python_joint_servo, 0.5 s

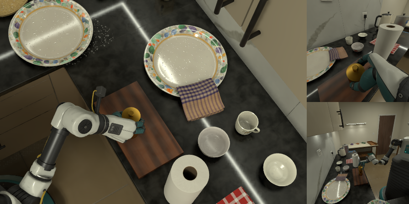R joints 15 13 106 -22 -84 94, 523 -387 141, 60 6 -80, 9 -100 -1, 52, tips 15 10 125, 23 77 126, 6 77 125, -10 42 56, -22 42 51. Torso joints 426. Camera 74 -640 1404, 39 16 -91, 51 -86 6
arm.servo_j([0.258, 0.220, 1.843, -0.385, -1.460, 1.640])
arm.gripper.move(0.052)
arm.move_thumb(0.015, 0.010, 0.125)
arm.move_index(0.023, 0.077, 0.126)
arm.move_middle(0.006, 0.077, 0.125)
arm.move_ring(-0.010, 0.042, 0.056)
arm.move_little(-0.022, 0.042, 0.051)
torso.move(0.426)

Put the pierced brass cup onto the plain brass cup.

arm.servo_j([0.236, 0.213, 1.815, -0.395, -1.415, 1.662])
arm.gripper.move(0.038)
arm.move_thumb(0.016, 0.025, 0.123)
arm.move_index(0.023, 0.069, 0.124)
arm.move_middle(0.006, 0.070, 0.124)
